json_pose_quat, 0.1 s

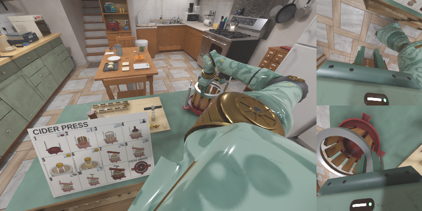R 163 -699 179, -3 -14 -99, 18 97 -14, 17. L 376 262 350, -1 0 -100, -66 -75 0, 26. Base. Head -58 42. Camera 92 -71 590, 40 -63 -67, -84 -54 0
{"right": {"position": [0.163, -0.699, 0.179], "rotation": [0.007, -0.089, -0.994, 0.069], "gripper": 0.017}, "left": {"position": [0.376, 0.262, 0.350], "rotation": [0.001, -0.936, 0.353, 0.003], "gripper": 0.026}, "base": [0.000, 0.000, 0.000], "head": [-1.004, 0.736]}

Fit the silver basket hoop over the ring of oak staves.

{"right": {"position": [0.163, -0.699, 0.175], "rotation": [0.007, -0.089, -0.993, 0.073], "gripper": 0.000}, "left": {"position": [0.376, 0.263, 0.350]}}
